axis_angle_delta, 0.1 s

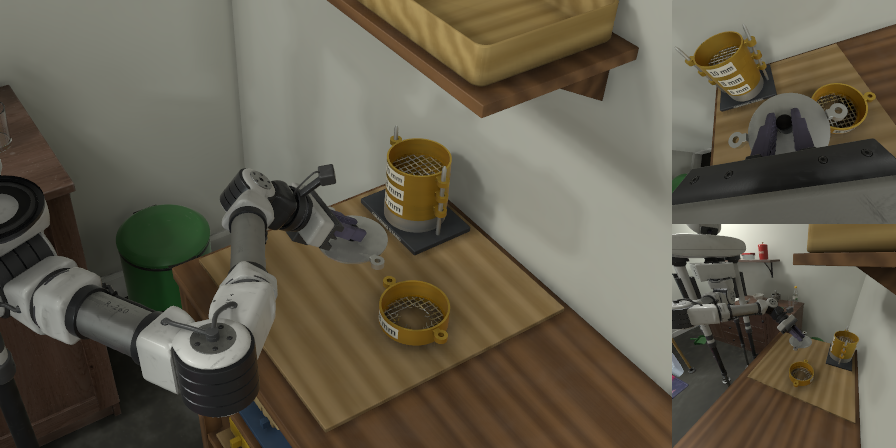R 732 179 153, 75 27 -60, 34 -94 1, 21. Camera 554 -934 1138, 10 75 -65, 99 -13 0

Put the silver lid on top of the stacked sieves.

position: 2.6 4.4 2.2; rotation: 0.38 -0.86 0.34 0.2; gripper: 0.0
